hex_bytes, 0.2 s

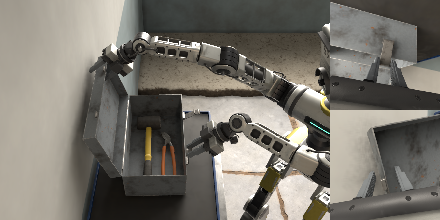R -251 838 989, -79 61 -2, 61 79 1, 46. L 77 1008 770, -75 66 -2, 3 0 -100, 26. Camera 1163, -1 72 69, 100 1 0

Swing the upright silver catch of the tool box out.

80080080080080080094886F7FD7B27FF75E801CD6
